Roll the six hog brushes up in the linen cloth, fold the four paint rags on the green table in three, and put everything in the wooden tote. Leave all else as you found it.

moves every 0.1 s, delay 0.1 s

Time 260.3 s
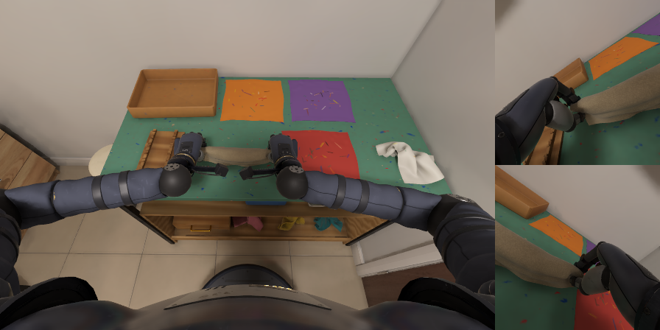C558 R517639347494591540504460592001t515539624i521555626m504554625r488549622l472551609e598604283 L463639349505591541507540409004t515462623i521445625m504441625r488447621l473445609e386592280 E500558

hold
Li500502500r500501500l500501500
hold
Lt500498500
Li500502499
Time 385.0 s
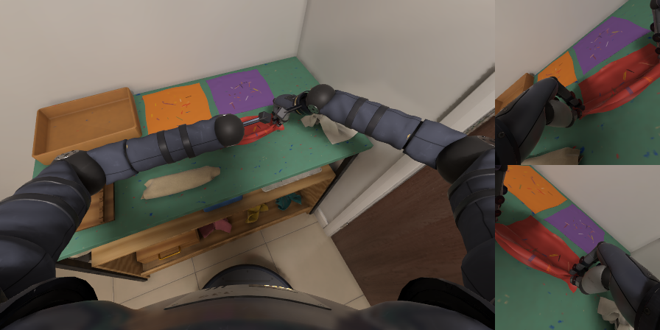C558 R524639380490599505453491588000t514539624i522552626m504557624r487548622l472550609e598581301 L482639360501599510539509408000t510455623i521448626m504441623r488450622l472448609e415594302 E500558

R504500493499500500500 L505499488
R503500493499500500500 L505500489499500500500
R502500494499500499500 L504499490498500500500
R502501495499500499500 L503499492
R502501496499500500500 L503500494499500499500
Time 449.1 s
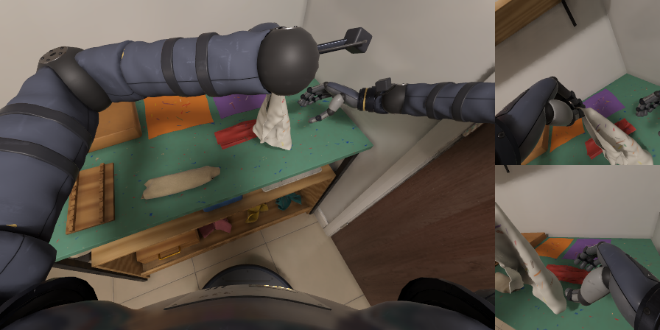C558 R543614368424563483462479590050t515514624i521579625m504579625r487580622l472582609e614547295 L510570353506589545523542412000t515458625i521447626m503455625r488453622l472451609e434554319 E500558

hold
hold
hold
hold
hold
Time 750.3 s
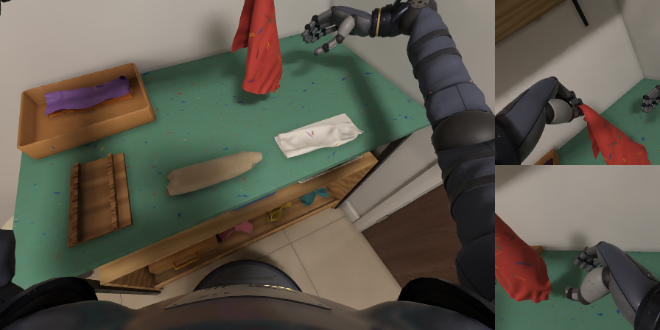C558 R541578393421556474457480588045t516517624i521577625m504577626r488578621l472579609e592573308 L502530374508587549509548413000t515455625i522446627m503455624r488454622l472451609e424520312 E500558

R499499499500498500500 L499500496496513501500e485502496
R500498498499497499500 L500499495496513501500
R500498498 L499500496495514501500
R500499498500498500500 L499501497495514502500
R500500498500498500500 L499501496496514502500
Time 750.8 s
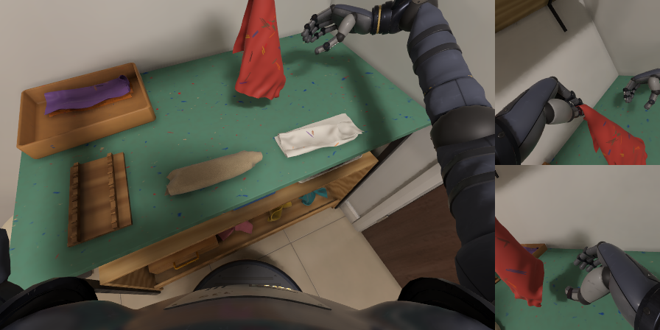C558 R541577392423557471453481586045t516517624i521577625m504577626r488578621l472579609e591571309 L502530371516591537486540409000t515455625i522446627m503455624r488454622l472451609e417521310 E500558

R499499498499498500500 L500501496496514502500
R500499498499498499500 L500500496496514502500
R500498498499498499500 L500500496497514502500
R500498498499497500500 L500500496498514502500
R499499498500497500500 L500501496498514502500
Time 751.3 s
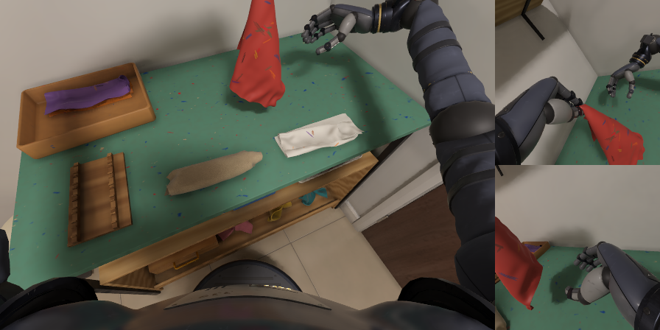C558 R541577391425557467449483585045t516517624i521577625m504577626r488578621l472579609e590569310 L502531369521594526460532414000t515454625i522446627m503455624r488454622l472451609e412525310 E500558

R499499498500498499500 L500500496498514503500
R500499498499498499500 L500501495498514503500e496502499
R500499497499498500500 L500500495499514503500
R499499497499498500500 L499500495499514503500
R500499498499498499500 L500501495498514503500
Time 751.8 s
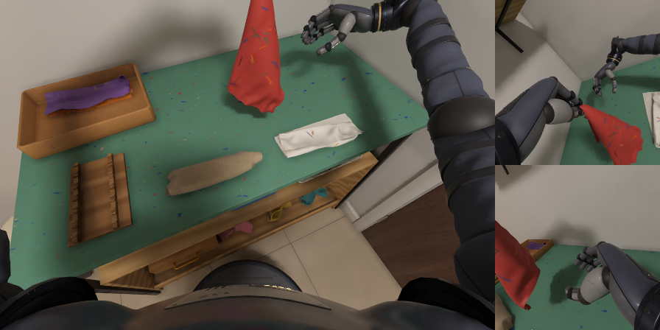C558 R540576389427557463446484582045t516517624i521577625m504577626r488578621l472579609e588568311 L502532366521596518437527428000t515454625i522446627m503455624r488454622l472451609e411527310 E500558

R500499498500497499500 L501501495498514503500
R499499498500497499500 L500501495499514504500
R499499498499498500500 L500501495499513504500
R499499498499498500500 L500500495499513503500
R500499498499498499500 L500500496498514503500
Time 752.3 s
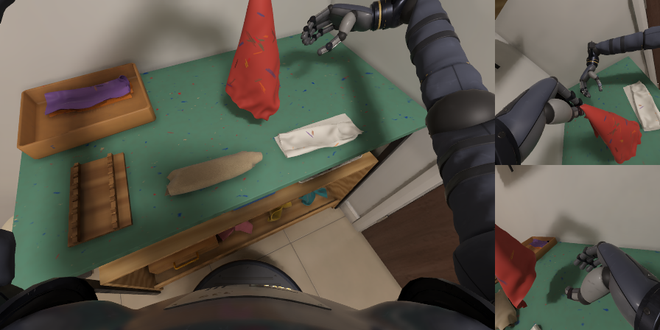C558 R540576388429557459442485580045t516517624i521577625m504577626r488578621l472579609e586566312 L502532363518598510418521446000t515454625i522446627m503455624r488454622l472451609e413530312 E500558

R500499498500498499500 L500500496498514504500
R500499497500497500500 L500501496499514504500
R500499497499497500500 L501501496499514503500
R499498498499498499500 L500500497498514503500
R499499498499498499500 L500500497498514503500
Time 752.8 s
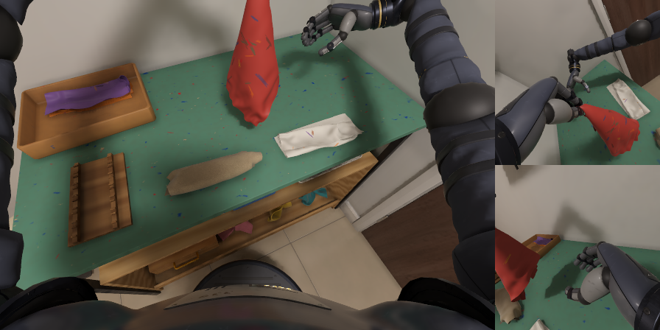C558 R540576387431557455438487577045t516517624i521577625m504577626r488578621l472579609e584563313 L502533361514599503406514470000t515454625i522446627m503455624r488454622l472451609e418531314 E500558

R500499498499498500500 L501499497499514503500
R500499498500498500500 L501500497499514503500
R500499498500498499500 L500500497499514503500
R499499498500498499500 L500500498500514503500
R499499498499498500500 L501499498500514503500
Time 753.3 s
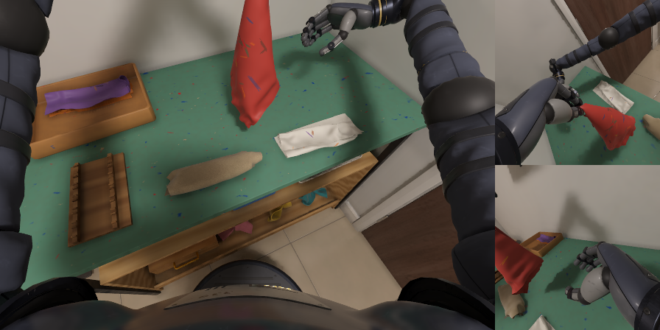C558 R540575386434557452435488575045t516517624i521577625m504577626r488578621l472579609e583561314 L502533359508600498400508496000t514454625i522446627m503455624r488454622l472451609e427530316 E500558

R500499498499498500500 L501499497500514502500e515493500
R500499498500498499500 L500500497501514502500
R499499498500498499500 L499500498501514502500
R499499498499498500500 L500500498501514502500
R500499498499498500500 L501500498501514501500
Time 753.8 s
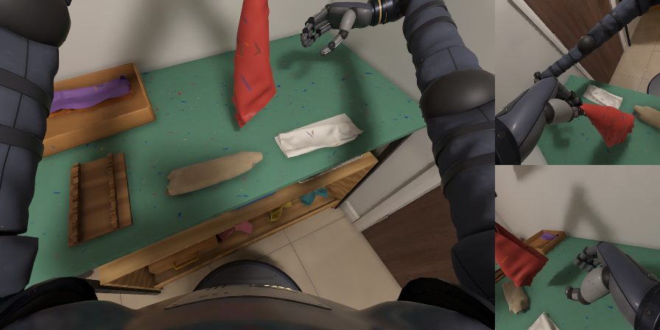C558 R540575385436557449432489573045t516517624i521577625m504577626r488578621l472579609e581559315 L502533358503600497403504523000t514454625i522446627m503455624r488454622l472451609e435527316 E500558

R500499498500498499500 L501500498501514501500
R499499498500498499500 L500500498501513501500
R499499499499498500500 L500499499501512502500
R500499499 L500499499501511502500
R499499498500499500500 L500500499501510501500
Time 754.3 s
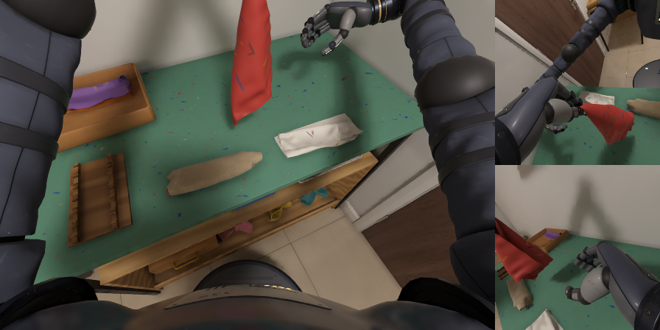C558 R540574384438557446430491571045t516517624i521577625m504577626r488578621l472579609e577555317 L502532357501600499412501547000t514454624i522446627m503455624r488454622l472451609e445524315 E500558

R501500499500499500500 L500500499501508501500e510492496
L500500499501506501500
L499500500500503500500
R499500499
hold
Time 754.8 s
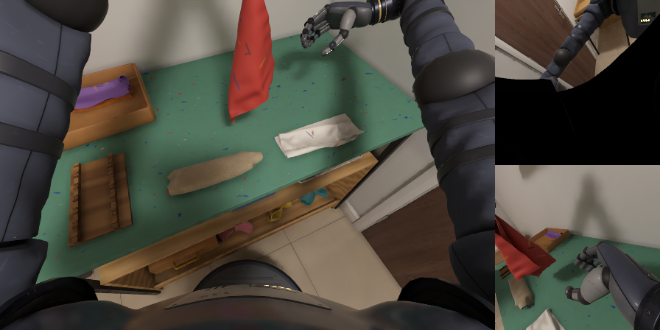C558 R540574384439557445429491570045t516517624i521577625m504577626r488578621l472579609e575553318 L502533357500600500417500556000t514454624i522446627m503455624r488454622l472451609e451521314 E500558

hold
hold
hold
hold
hold
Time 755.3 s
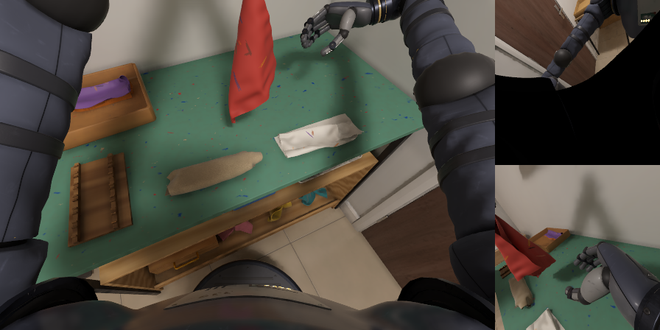C558 R540574383439557445429491570045t516517624i521577625m504577626r488578621l472579609e576554317 L502533357500600500417500556000t514454624i522446627m503455624r488454622l472451609e451520314 E500558

hold
hold
hold
hold
hold
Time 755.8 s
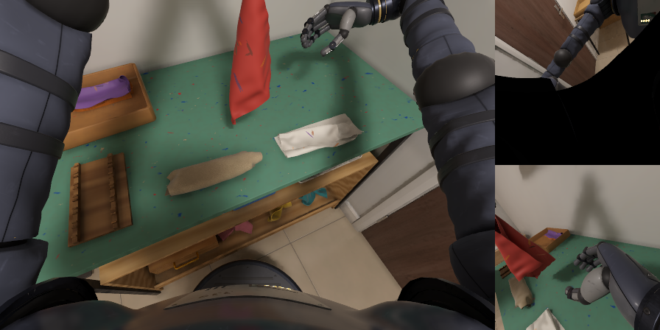C558 R540574383439557445429491570045t516517624i521577625m504577626r488578621l472579609e576554317 L502533357500600500417500556000t514454624i522446627m503455624r488454622l472451609e451520314 E500558

hold
hold
hold
hold
hold
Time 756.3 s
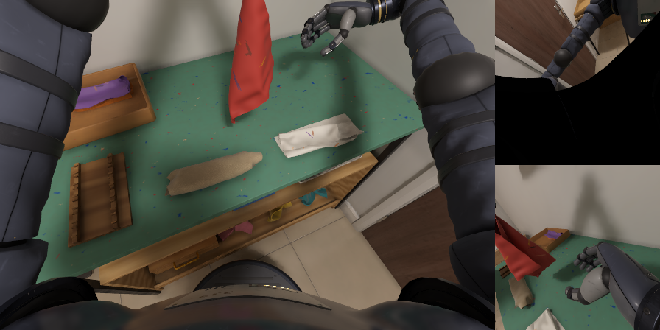C558 R540574383439557445429491570045t516517624i521577625m504577626r488578621l472579609e576554317 L502533357500600500417500556000t514454624i522446627m503455624r488454622l472451609e451520314 E500558

hold
hold
hold
hold
hold
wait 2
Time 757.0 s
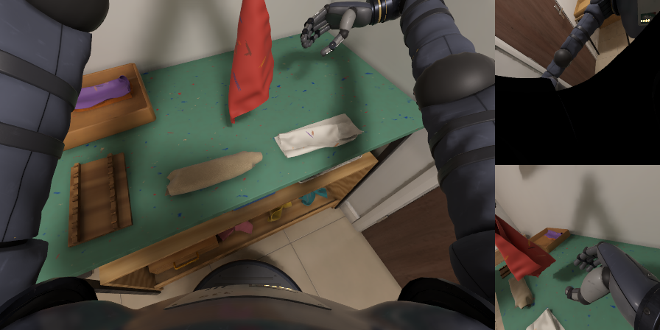C558 R540574383439557445429491570045t516517624i521577625m504577626r488578621l472579609e576554317 L502533357500600500417500556000t514454624i522446627m503455624r488454622l472451609e451520314 E500558

hold
hold
hold
hold
hold
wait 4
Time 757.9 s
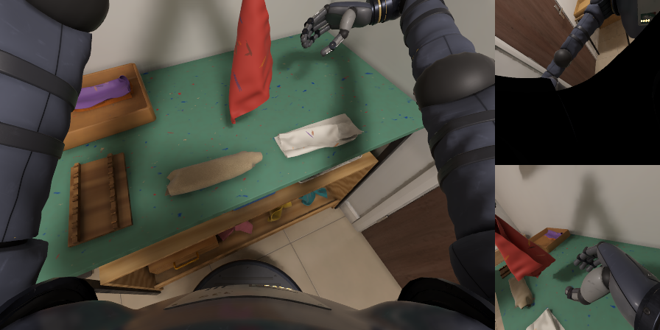C558 R540574383439557445429491570045t516517624i521577625m504577626r488578621l472579609e576554317 L502533357500600500417500556000t514454624i522446627m503455624r488454622l472451609e451520314 E500558

hold
hold
hold
hold
hold
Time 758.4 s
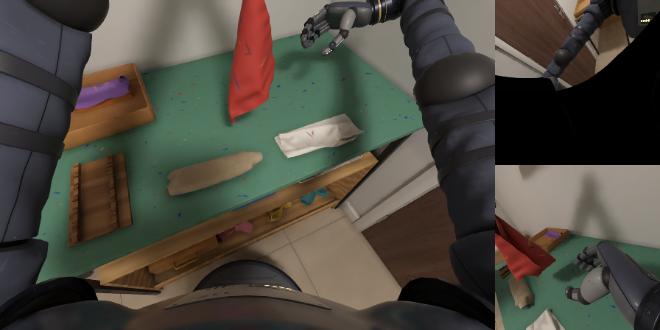C558 R540574383439557445429491570045t516517624i521577625m504577626r488578621l472579609e576554317 L502533357500600500417500556000t514454624i522446627m503455624r488454622l472451609e451520314 E500558

hold
hold
hold
hold
hold
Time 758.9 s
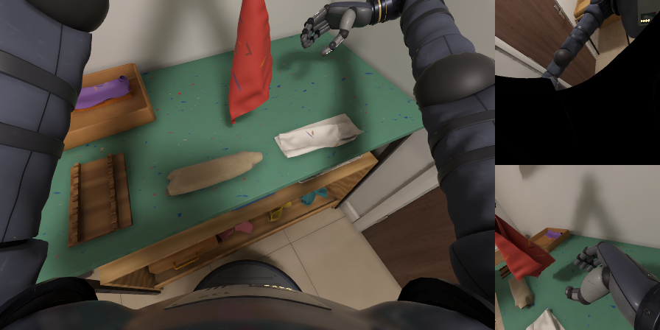C558 R540574383439557445429491570045t516517624i521577625m504577626r488578621l472579609e576554317 L502533357500600500417500556000t514454624i522446627m503455624r488454622l472451609e451520314 E500558

hold
hold
hold
hold
hold
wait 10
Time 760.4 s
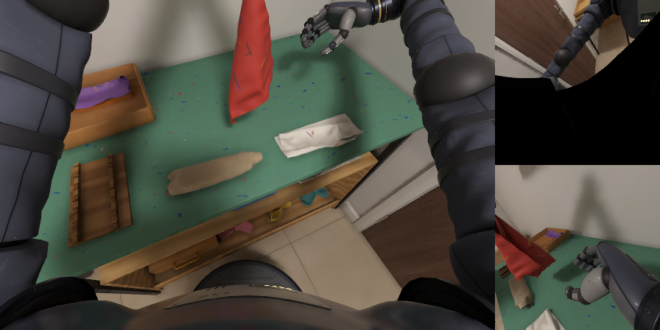C558 R540574383439557445429491570045t516517624i521577625m504577626r488578621l472579609e576554317 L502533357500600500417500556000t514454625i522446627m503455624r488454622l472451609e451520314 E500558

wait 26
R497499498500498500500
R496499498
hold
hold
hold
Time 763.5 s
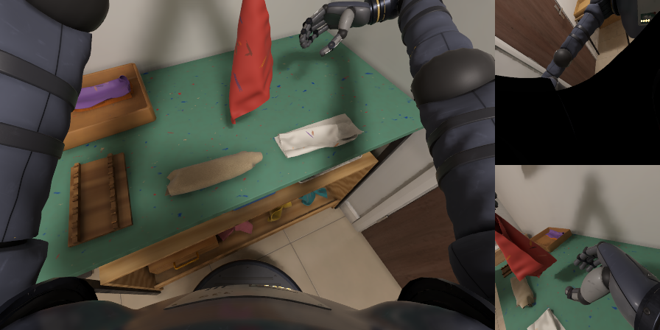C558 R539574383440557444428491569045t516517624i521577625m504577626r488578621l472579609e574553318 L502533357500600500417500556000t514454625i522446627m503455624r488454622l472451609e452520314 E500558

hold
hold
hold
hold
hold
hold
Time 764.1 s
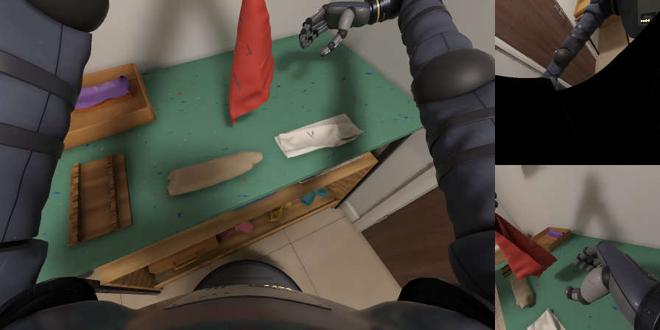C558 R539574383440557444428491569045t516517624i521577625m504577626r488578621l472579609e574553318 L502533357500600500417500556000t514454625i522446627m503455624r488454622l472451609e451520314 E500558

hold
hold
hold
hold
hold
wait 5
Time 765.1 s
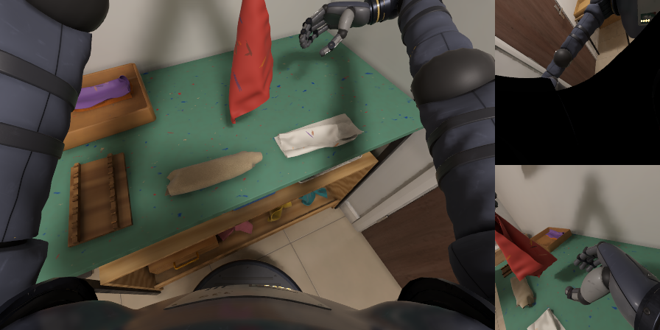C558 R539574383440557444428491569045t516517624i521577625m504577626r488578621l472579609e574553318 L502533357500600500417500556000t514454625i522446627m503455624r488454622l472451609e451520314 E500558

hold
hold
hold
hold
hold
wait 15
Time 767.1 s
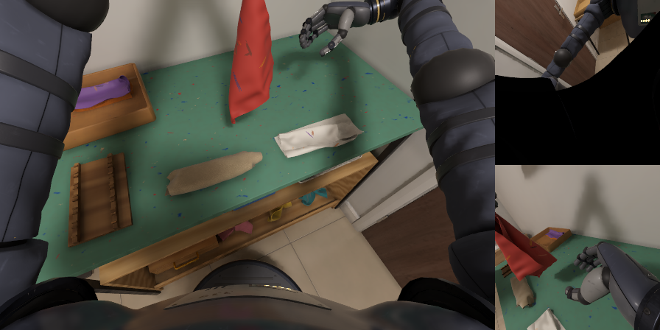C558 R539574383440557444428491569045t516517624i521577625m504577626r488578621l472579609e574553318 L502533357500600500417500556000t514454625i522446627m503455624r488454622l472451609e451520314 E500558

hold
hold
hold
hold
hold
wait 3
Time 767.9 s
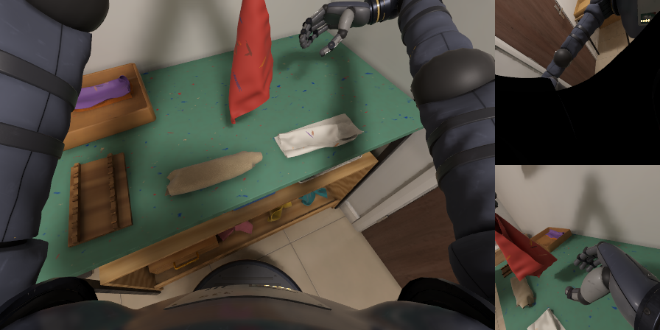C558 R539574383440557444428491569045t516517624i521577625m504577626r488578621l472579609e574553318 L502533357500600500417500556000t514454625i522446627m503455624r488454622l472451609e451520314 E500558

hold
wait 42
R494499497502498500500
R488497494505495501500
R484497491507493502500
R480496490508493503500
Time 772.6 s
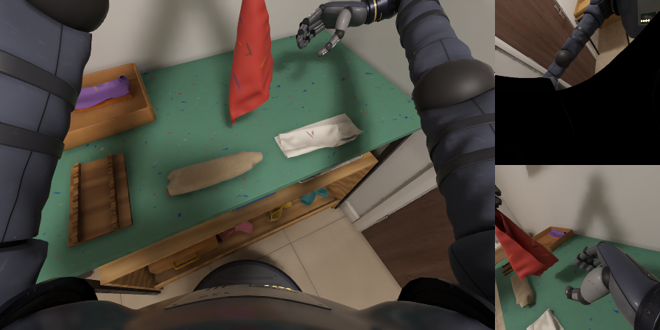C558 R536574382442559444425488565045t516517624i521577625m504577626r488578621l472579609e576557317 L502533357500600500417500556000t514454625i522446627m503455624r488454622l472451609e451520314 E500558

R478497488508493503500
R478497487507493503500e506514496
R478498487506494502500
R478498486504496501500
R478499485502498501500
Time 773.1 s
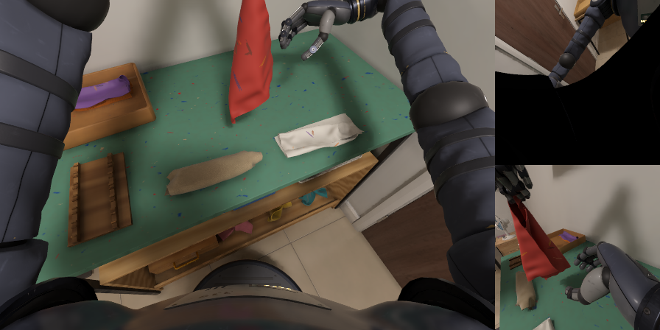C558 R525572375446564445418476552045t516517624i521577625m504577626r488578621l472579609e580565315 L502532357500600500417500556000t514454625i522446627m503455624r488454622l472451609e452520314 E500558

R480500484
R485501483
R488502483
R491502485
R493501487
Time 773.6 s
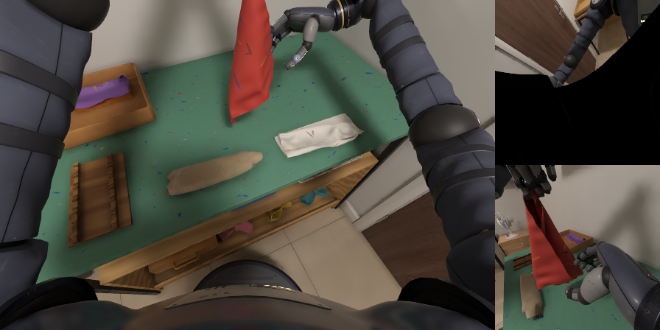C558 R515572366447565445417475550045t516517624i521577625m504577626r488578621l472579609e584574311 L502532357500600500417500556000t514454625i522446627m503455624r488454622l472451609e452520314 E500558

R494501489
R496501491
R498501495
hold
hold
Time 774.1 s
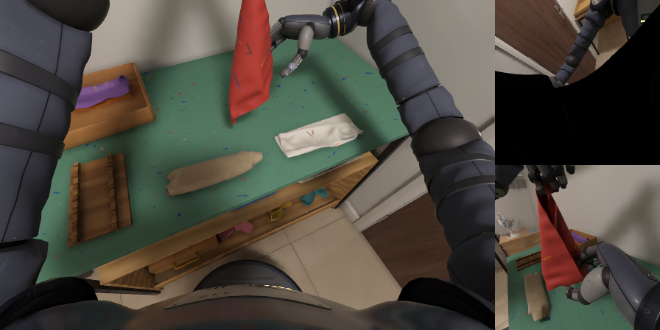C558 R512573361447565445417475551045t516517624i521577625m504577626r488578621l472579609e586578309 L502532357500600500417500556000t514454625i522446627m503455624r488454622l472451609e452520314 E500558

hold
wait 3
Rt499505500i500495500m500495500r500495500l500495500
hold
R500500501m500495500
Rt500504500i500496500m500494500r500496500l500495500
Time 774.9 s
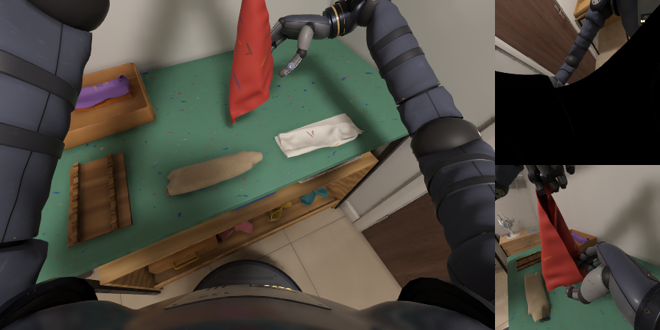C558 R512573361447565445417475551038t515520624i521573625m504573626r488574621l472576609e586578309 L502532357500600500417500556000t514454625i522446627m503455624r488454622l472451609e452520314 E500558

Rt500504500i500496500m500495500r500496500l500495500
Ri500496500m500494500r500496500l500495500
Rt500504500i500496500m500494500r500496500l500495500
Rt500504500i500496500m500494500r500496500l500495500
Rt500504500i500496500m500494500r500496500l500494500
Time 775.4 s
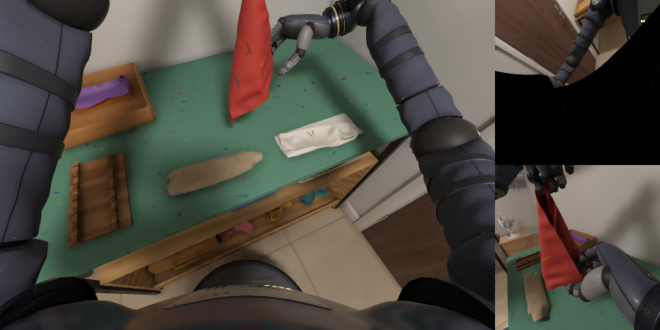C558 R512573361447565445417475550027t515525624i521568625m504565626r488568621l472569609e586577309 L502532357500600500417500556000t514454625i522446627m503455624r488454622l472451609e452520314 E500558

Rt500504500i500496500m500494500r500496500l500494500
Rt500504500i500496500m500494500r500496500l500494500
Rt500504500i500496500m500494500r500496500l501494500
Rt500505500i500495500m500494500r500496500l501494500
Rt500505500i500495500m500494499r500496500l500494500
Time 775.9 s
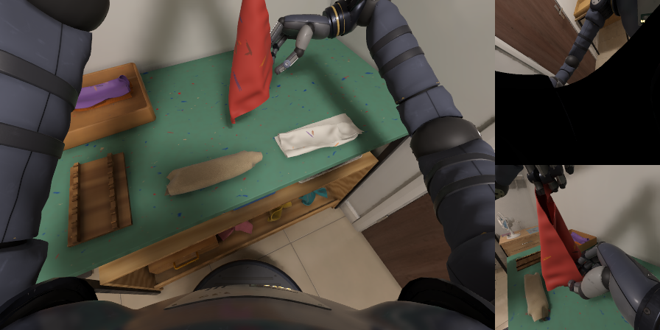C558 R512573361447565445417475551013t515531624i521562625m504556626r488562621l472560609e586577309 L502532357500600500417500556000t514454625i522446627m503455624r488454622l472451609e452520314 E500558

Rt500505500i500495500r500496500l500495500
Rt500505500i500495500m500497500r500496500l500496500
Rt500505500i500495500m500496500r500496500l500494500
Rt500505500i500495500r500496500
Rt500506500i500494500r500496500
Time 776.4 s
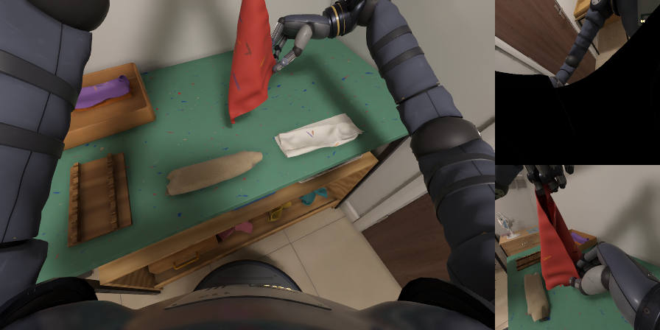C558 R512573361447565445417475551001t515537625i521555626m504550625r488557621l472553610e586577309 L502532357500600500417500556000t514454625i522446627m503455624r488454622l472451609e452520314 E500558

Rt500508499i500493499r500496500
Rt500507498r500494500
Rt502520493i499489496m501493497r500494500
Rt503532486i498484493m501489495
Rt504539481i498481491m501488493
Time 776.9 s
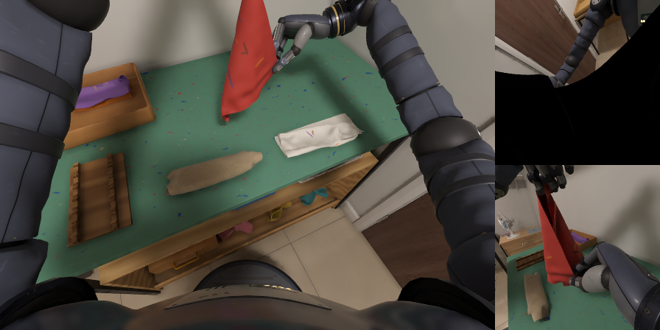C558 R512573361447565445418475551000t515537626i521551626m504550627r488550622l472548610e586577309 L502532357500600500417500556000t514454625i522446627m503455624r488454622l472451609e452520314 E500558

hold
R501500500
Rm497489494
R501500501
hold
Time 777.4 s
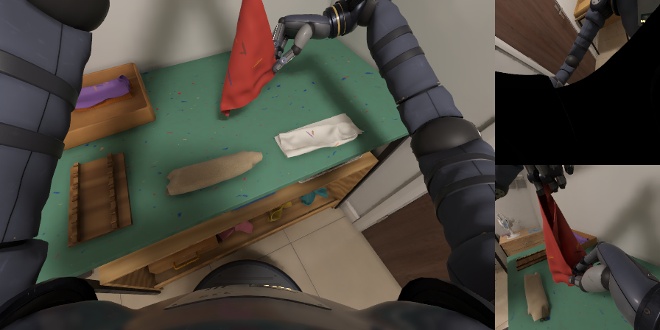C558 R513573361447565445418475551000t517538626i521552626m508549626r488547621l472548610e586577309 L502532357500600500417500556000t514454625i522446627m503455624r488454622l472451609e452520314 E500558

hold
R500500501
Rt503536482
hold
hold
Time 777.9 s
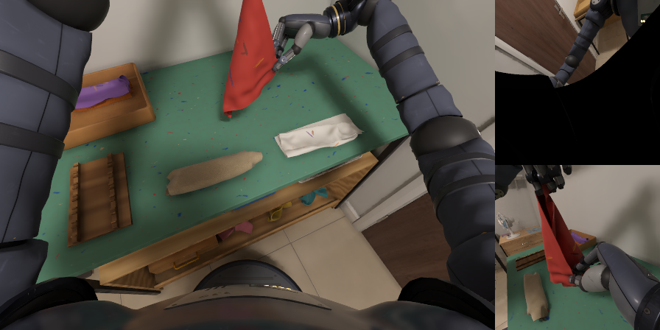C558 R513573362447565445418475551000t517539625i521552626m508549626r488547621l472548610e586577309 L502532357500600500417500556000t514454625i522446627m503455624r488454622l472451609e452520314 E500558

hold
hold
hold
hold
hold
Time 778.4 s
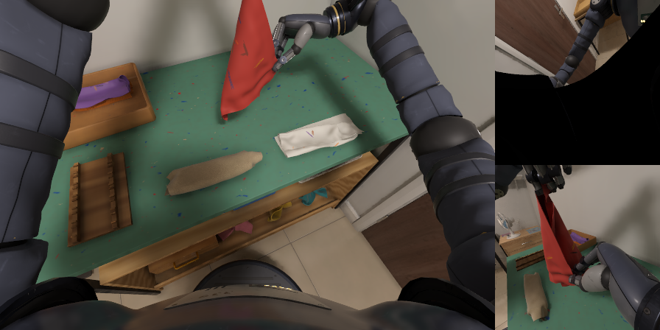C558 R513573362447565445417475550000t517539625i521552626m508549626r488547621l472548610e586577309 L502532357500600500417500556000t514454625i522446627m503455624r488454622l472451609e452520314 E500558

hold
hold
hold
hold
hold
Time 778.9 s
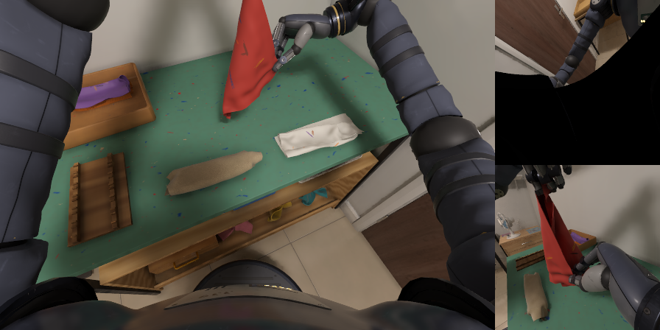C558 R513573362447565445417475551000t517539625i521552626m508549626r488547621l472548610e586577309 L502532357500600500417500556000t514454625i522446627m503455624r488454622l472451609e452520314 E500558

hold
hold
hold
hold
hold
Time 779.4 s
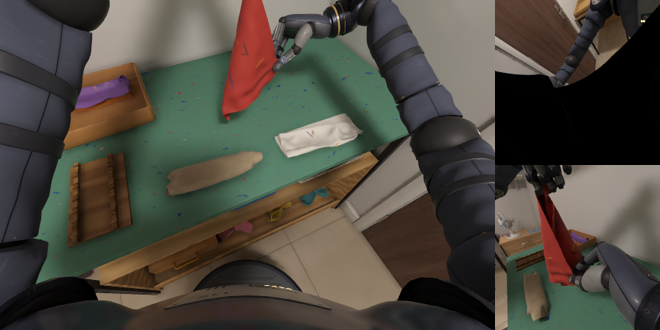C558 R513573362447565445417475551000t517539625i521552626m508549626r488547621l472548610e586577309 L502532357500600500417500556000t514454625i522446627m503455624r488454622l472451609e452520314 E500558

hold
hold
hold
hold
hold
hold
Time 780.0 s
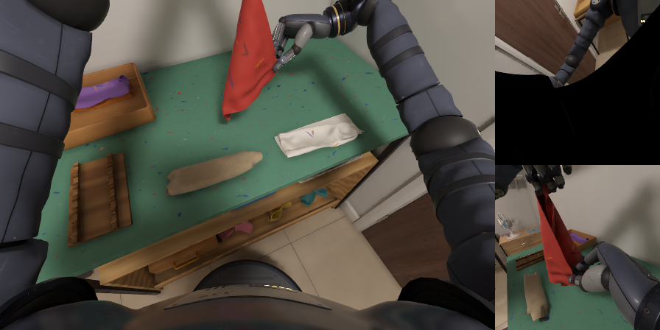C558 R513573362447565445417475551000t517539625i521552626m508549626r488547621l472548610e586577309 L502532357500600500417500556000t514454625i522446627m503455624r488454622l472451609e452520314 E500558

hold
hold
hold
hold
hold
hold
